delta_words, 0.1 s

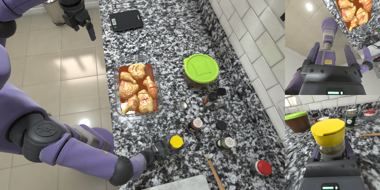R 170 757 97, 90 0 43, 43 1 -90, 54. L -199 424 426, 0 100 0, 83 0 -56, 68. Camera 828, 1 92 40, 100 -1 0

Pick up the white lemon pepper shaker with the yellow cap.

R left 1 tipaway 0 close 10 L right 0 tipaway 0
